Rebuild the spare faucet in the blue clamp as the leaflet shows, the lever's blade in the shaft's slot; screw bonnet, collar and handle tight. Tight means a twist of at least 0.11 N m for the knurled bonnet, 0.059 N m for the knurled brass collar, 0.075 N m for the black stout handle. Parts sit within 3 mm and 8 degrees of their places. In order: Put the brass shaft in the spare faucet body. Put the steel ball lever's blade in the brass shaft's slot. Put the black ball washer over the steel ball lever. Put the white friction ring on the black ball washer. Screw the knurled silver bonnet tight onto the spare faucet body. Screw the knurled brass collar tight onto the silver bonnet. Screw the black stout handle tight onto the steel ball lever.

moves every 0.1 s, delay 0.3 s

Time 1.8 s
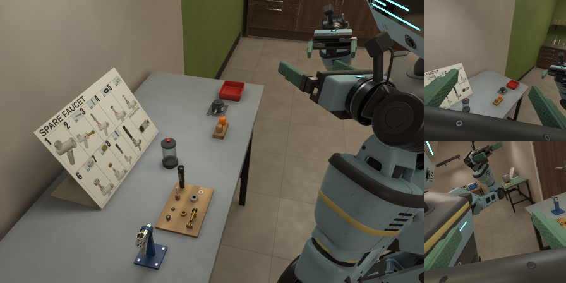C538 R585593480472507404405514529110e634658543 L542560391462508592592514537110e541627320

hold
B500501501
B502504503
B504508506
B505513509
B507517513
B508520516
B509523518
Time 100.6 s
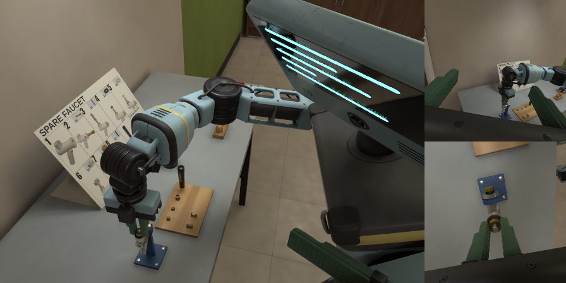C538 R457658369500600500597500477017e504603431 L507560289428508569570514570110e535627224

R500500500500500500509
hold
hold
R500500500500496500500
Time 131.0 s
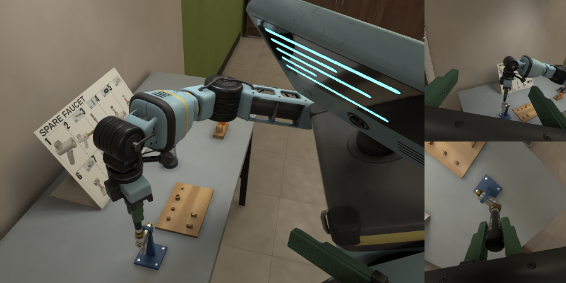C538 R457643369500600500563500422021e504601429 L508560289428508569570514570110e535627224

R500500500500552500500
R500500500500554500500
R500500500500554500500e501495501
R500500500500554500500
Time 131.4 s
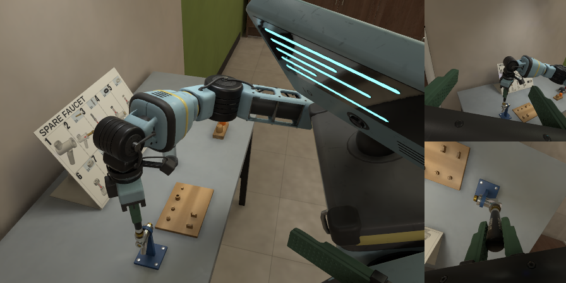C538 R457643369500600500525500403020e504600429 L507560289428508569570514570110e535627224

R500500500500554500500
R500500500500554500500
R500500500500555500500
R500500500500555500500
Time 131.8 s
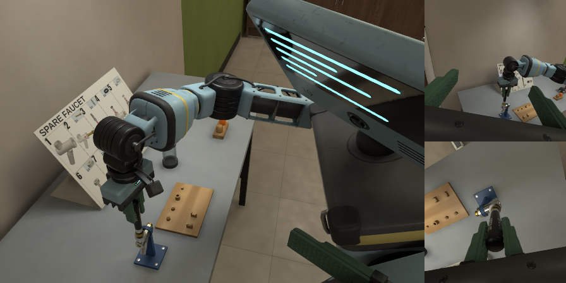C538 R457643369500600500448500415020e504599429 L507560289428508569570514570110e535627225

R500500500500554500500
R500500500500554500500
R500500500500555500500
R500500500500554500500
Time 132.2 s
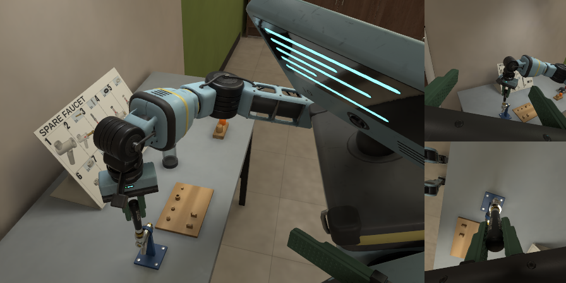C538 R457643369500600500402500479020e504598430 L507560289428508569570514570110e535627225

R500500500500554500500
R500500500500554500500
R500500500500554500500
R500500500500555500500
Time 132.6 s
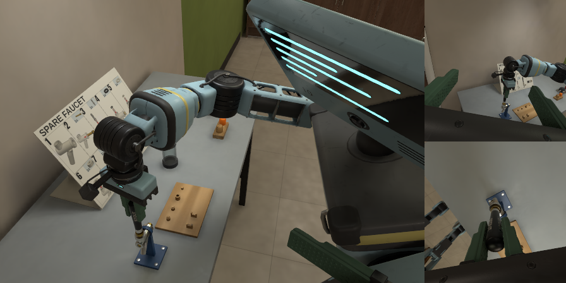C538 R457643369500600500417500556020e504598430 L507560289428508569570514570110e535627225

R500500500500554500500
R500499500500554500500e501493499
R500499500500554500500
R500499500500554500500
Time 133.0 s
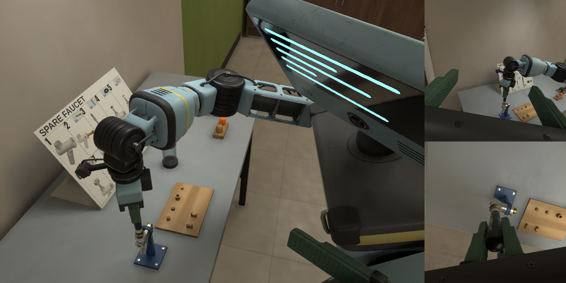C538 R457643369500600500483500599020e505597430 L507560289428508569570514570110e535627225

R500499500500555500500
R500499500500555500500
R500499500500554500500
R500499500500554500500
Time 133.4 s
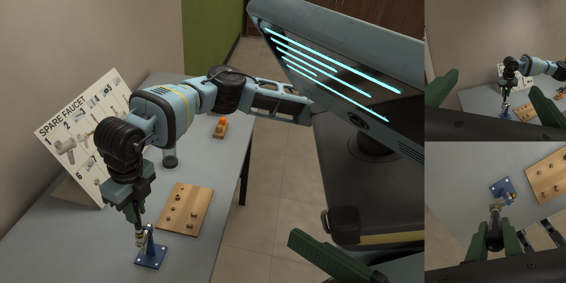C538 R457643369500600500559500580020e505595430 L507560289428508569570514570110e535627225

R500499500500554500500
R500499500500550500500
R500499500500532500500
hold
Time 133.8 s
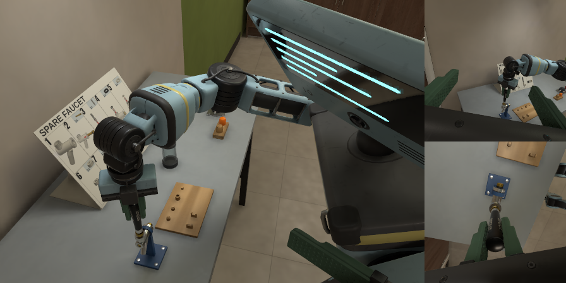C538 R457643369500600500599500512020e505593429 L507560289428508569570514570110e535627225

R500499500500502500500
hold
hold
hold
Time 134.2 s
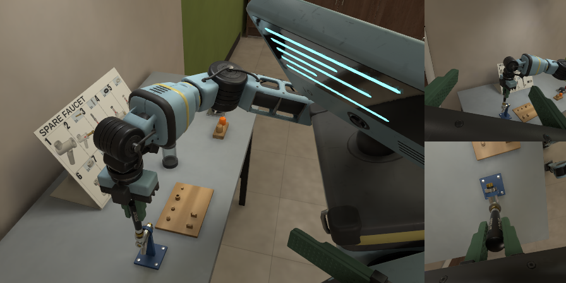C538 R457643369500600500597500474020e506592429 L507560289428508569570514570110e535627225

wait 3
R500498500
hold
hold
R500498500500500500514
R500498500500500500508
hold
hold
R500501500500488500500
R500501500500466500500
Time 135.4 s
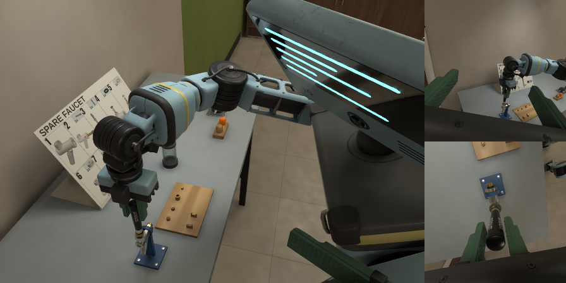C538 R457643369500600500597500474028e506592429 L507560289428508569570514570110e535627225

R500501500500451500500
R500501500500447500500
R500500500500446500500
R500499501500446500500
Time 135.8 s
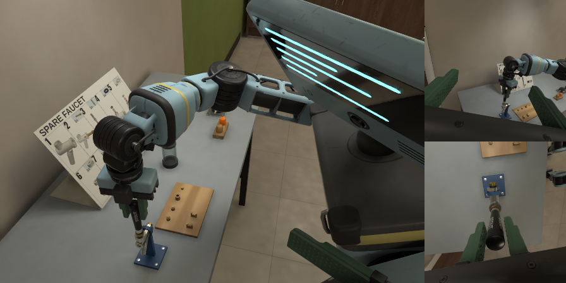C538 R457643369500600500600500497028e506593429 L507560289428508569570514570110e535627225

R500500501500445500500
R500500500500446500500
R500500500500446500500
R500500500500446500500
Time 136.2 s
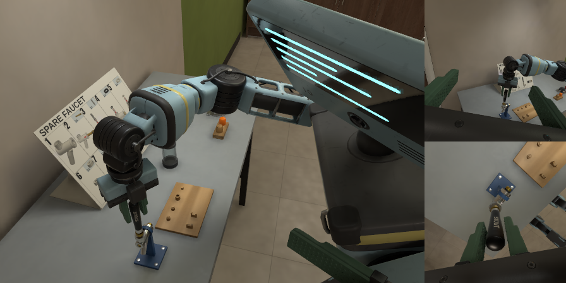C538 R457643369501600500572499569028e505594429 L507560289428508569570514570110e535627225

R500500500500446500500
R500500500500445500500
R500500500500445500500
R500500500500446500500
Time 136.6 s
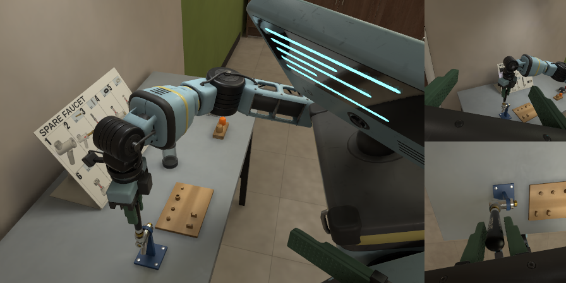C538 R457643369501600501500499600028e505596429 L507560289428508569570514570110e535627225

R500500500500446500500
R500500500500446500500
R500500500500446500500
R500500500500446500500
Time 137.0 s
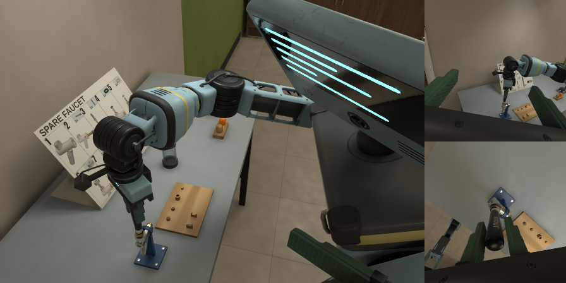C538 R457643369500600501427500569028e505597429 L507560289428508569570514570110e535627225

R500500500500446499500
R500500500500446499500
R500500500500446500500
R500500500500446500500
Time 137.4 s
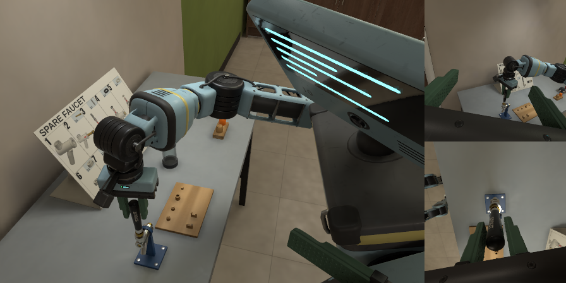C538 R457643369500600501400500495028e504598430 L507560289428508569570514570110e535627225

R500500500500445500500
R500501500500446500500
R500500500500446500500
R500500500500446499500
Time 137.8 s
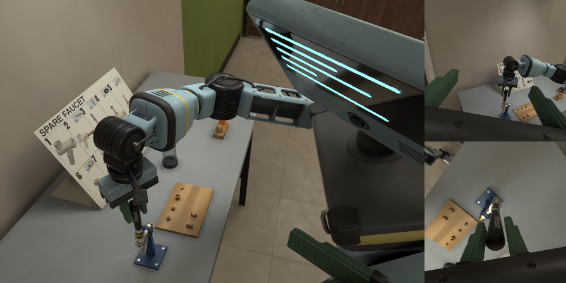C538 R457643369500600501435501424028e504599429 L507560289428508569570514570110e535627225

R500500500500446499500
R500500500500446500500
R500500500500458500500
R500500500500479500500
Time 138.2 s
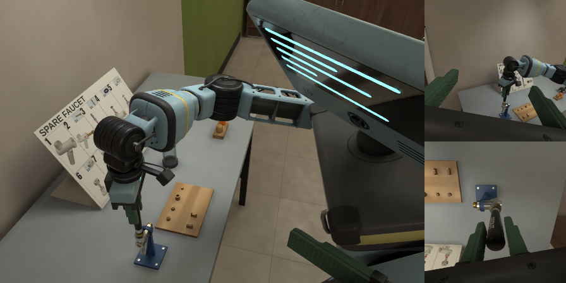C538 R457643369500600501510501400028e504600429 L507560289428508569570514570110e535627225

hold
hold
R500500500500500500494
hold
